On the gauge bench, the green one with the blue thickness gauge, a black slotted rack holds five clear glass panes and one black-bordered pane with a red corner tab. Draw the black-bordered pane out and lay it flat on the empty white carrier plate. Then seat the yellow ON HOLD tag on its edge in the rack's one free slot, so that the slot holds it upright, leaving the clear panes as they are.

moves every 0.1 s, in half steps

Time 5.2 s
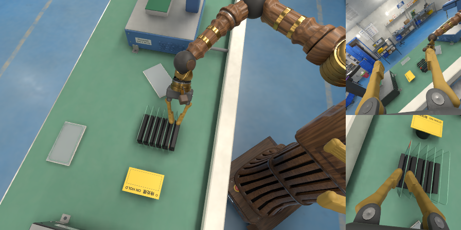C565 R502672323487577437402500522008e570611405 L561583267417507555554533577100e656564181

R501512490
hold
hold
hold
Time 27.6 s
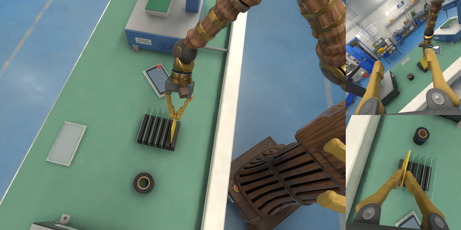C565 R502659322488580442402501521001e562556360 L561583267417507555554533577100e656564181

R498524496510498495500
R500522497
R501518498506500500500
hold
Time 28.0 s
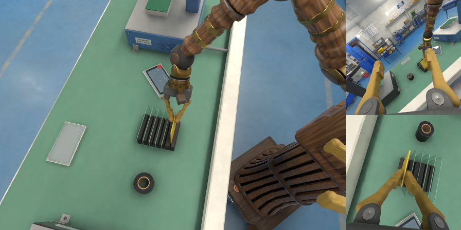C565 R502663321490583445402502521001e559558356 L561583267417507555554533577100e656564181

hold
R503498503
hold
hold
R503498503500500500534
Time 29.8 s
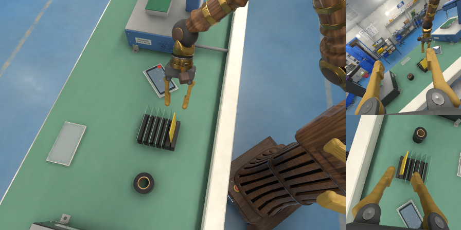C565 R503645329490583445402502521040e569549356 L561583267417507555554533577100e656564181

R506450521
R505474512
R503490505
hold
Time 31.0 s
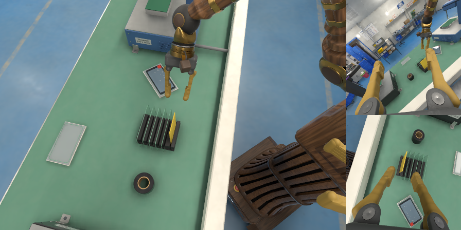C565 R503639331490583445402502521040e572546356 L561583267417507555554533577100e656564181

hold
hold
hold
hold
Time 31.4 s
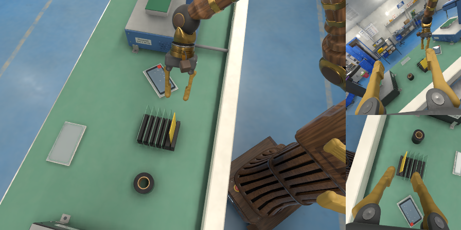C565 R503639331490583445402502521040e572546356 L561583267417507555554533577100e656564181

done
